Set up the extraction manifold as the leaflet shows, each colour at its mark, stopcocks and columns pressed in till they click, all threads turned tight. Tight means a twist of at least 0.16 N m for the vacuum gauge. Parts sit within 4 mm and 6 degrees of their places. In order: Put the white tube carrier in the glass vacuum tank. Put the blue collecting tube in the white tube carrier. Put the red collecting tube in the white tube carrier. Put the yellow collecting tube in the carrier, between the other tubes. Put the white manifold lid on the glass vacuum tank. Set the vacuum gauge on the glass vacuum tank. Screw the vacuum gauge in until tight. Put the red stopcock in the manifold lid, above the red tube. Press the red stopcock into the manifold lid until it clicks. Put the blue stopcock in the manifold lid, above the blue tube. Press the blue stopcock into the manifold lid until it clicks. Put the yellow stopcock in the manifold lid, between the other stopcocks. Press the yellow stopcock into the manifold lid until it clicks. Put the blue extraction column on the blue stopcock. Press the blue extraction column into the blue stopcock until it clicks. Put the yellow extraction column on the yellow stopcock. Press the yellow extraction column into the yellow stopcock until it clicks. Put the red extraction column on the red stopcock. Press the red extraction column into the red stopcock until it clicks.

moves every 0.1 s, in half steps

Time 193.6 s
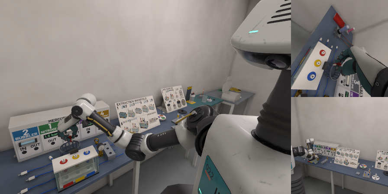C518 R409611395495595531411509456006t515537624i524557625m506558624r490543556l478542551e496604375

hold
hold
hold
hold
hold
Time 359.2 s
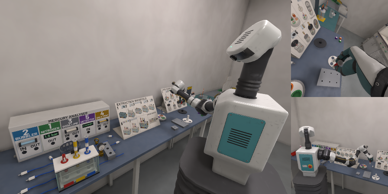C518 R596610564494599515588498547008t515536624i524558625m507559625r490543556l478542551e611589473

R479384507500496500500
R480386503500496500500
R484396501500496500500
R486408500502496502500
R490428500
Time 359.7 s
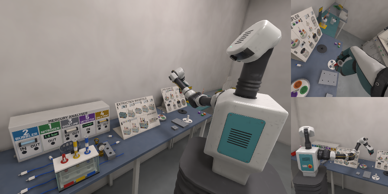C518 R592584566493599515587499550008t515536624i524558625m507559625r490543556l478542551e597577478

R493448497500498500500
R495472495
hold
hold
hold
hold
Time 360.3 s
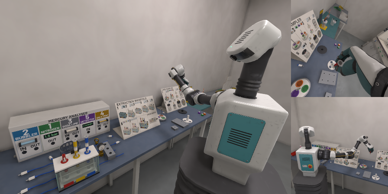C518 R591580566493599514586499551008t515536624i524558625m507559625r490543556l478542551e593573479

hold
R503496495
hold
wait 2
B500500502
B499501507
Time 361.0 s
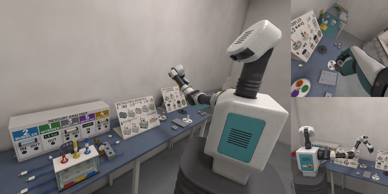C518 R590580566493599514586499551008t515536624i524558625m507559625r490543556l478542551e593573479

B498502514
B497502522
B496503529
B495504537
B494504543
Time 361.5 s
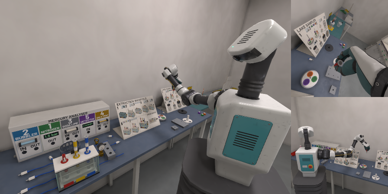C518 R570580563491599513580499559008t515536624i524558625m507559625r490543556l478542551e583573477

B493505550
B492506557
B491506562
B490506567
B490507570
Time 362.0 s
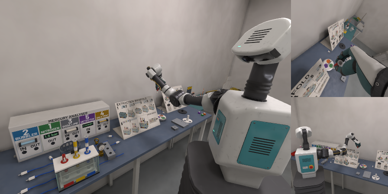C518 R527580550489599511565499576008t515536624i524558625m507559625r490543556l478542551e561573470

B490508575
Ri499495499m499493497r500501500 B489508578
B488508581
B488508584
R506496497 B488508585
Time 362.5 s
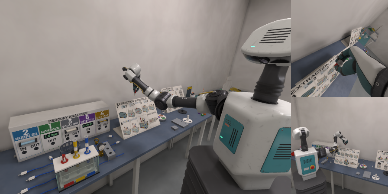C518 R477579518486599507539499592008t516536624i524559626m506558625r490543556l478542551e533573452

B488508584
B488508585
B488508585
B488508582
B489508579
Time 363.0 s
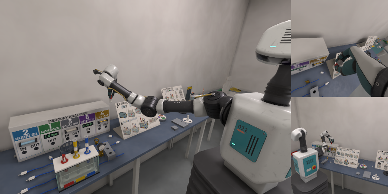C518 R438580471485599503509499600008t516536624i524559626m506558625r490543556l478542551e511573425

R506496499500500502500 B489507577
B490507572
B490507570
R504496499 B491506564
B491506559
